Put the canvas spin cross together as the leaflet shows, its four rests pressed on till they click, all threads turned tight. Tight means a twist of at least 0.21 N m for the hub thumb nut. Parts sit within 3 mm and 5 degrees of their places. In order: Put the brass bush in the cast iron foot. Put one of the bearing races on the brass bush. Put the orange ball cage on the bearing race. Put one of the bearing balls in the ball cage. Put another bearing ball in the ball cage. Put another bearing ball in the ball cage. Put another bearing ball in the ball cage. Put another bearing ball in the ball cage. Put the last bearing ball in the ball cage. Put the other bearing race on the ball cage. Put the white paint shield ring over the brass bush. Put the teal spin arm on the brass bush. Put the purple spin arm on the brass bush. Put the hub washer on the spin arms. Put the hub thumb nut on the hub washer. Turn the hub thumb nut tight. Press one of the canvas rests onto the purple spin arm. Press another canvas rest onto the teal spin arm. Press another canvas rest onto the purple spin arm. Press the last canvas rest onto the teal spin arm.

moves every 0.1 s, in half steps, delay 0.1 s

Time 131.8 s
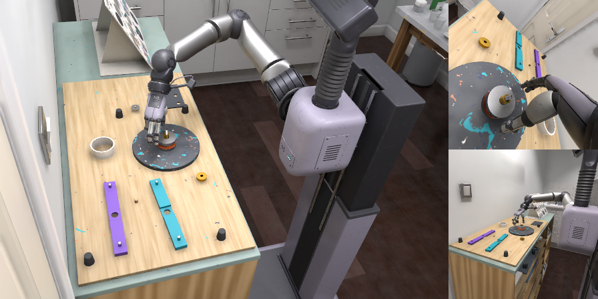C542 R469706488500600501483501402076t513495605i520583605m506583605r492534555e522654563

R353514468500474502500
R364516468498476501500
R381514473498480501500
R415510479498484501500
R446506487500490502500
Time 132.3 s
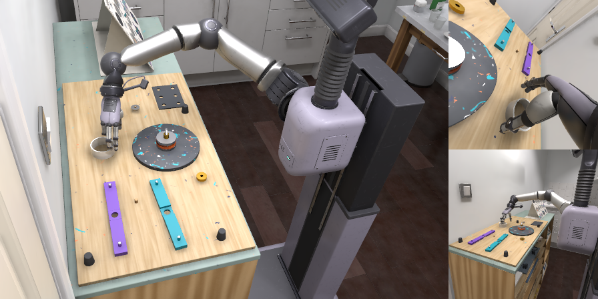C542 R439709483501600501500501400076t513495605i520583605m506583605r492534555e501654539

R471502493
R486500497
hold
hold
hold
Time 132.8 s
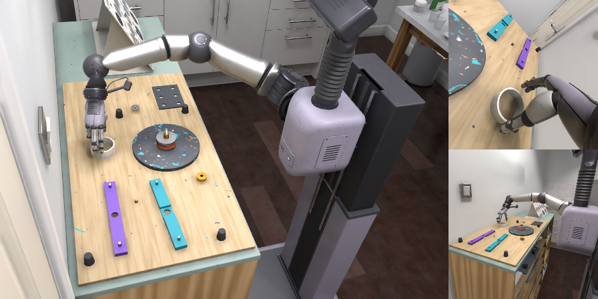C542 R432710481500600500505500400076t513495605i520583605m506583605r492534555e496658529

hold
hold
R502496500
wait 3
R505508497
R507520498t500504500i500496500m500495500
R507530498t500505500i500495500
R504530499m500495500
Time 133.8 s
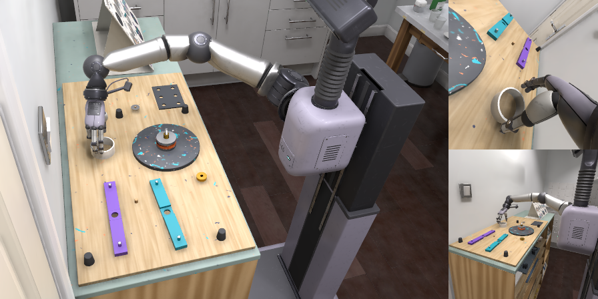C542 R432711481500600500505500400074t513496605i520582606m506582605r492534555e496658529

R504522499t500504500i500496500m500495500
R502510499t500504500i500496500m500495500
Rt500504500i500496500m500495500
Rt500501500i499500500m500499500
Rt500507500i499498500m500497500
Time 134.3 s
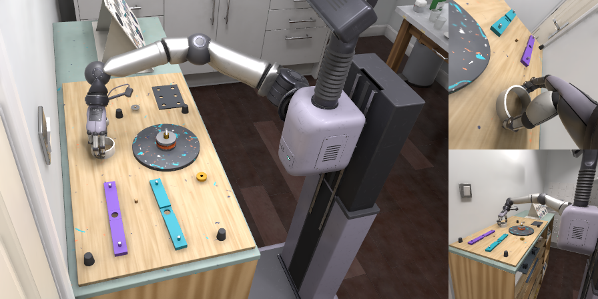C542 R432716481500600500504500400063t513501604i520576605m506576605r492534555e496660530

Rt500514501i499495501m500494500r500500497
Rt500517500i500492500m500492499
R502498499
Rt500516500i500492500m500491499r500500498
Rr500500498
R502492499r500500498
